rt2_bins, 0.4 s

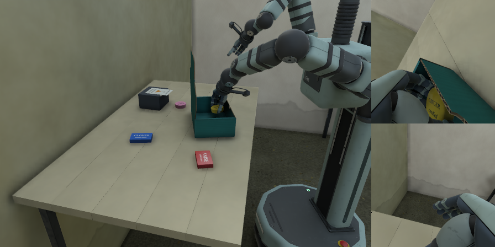R 384 -358 221, 55 -26 -80, -50 -86 -7, 81, tips 13 -10 103, 18 89 104, 3 90 105, -11 90 102. L 492 -62 47, 21 -3 -98, 0 100 -3, 48, tips 12 -10 104, 18 -70 105, 3 -70 106, -11 -64 102. Base. Camera 658 1010 525, -2 -89 -45, -100 3 -2

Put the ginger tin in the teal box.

0 128 128 128 128 128 128 0 128 128 128 128 128 128 128 128 128 128 128 128 128 128 112 128 128 128 151 128 130 129 128 127 129 128 127 128 128 128 128 128 128 128
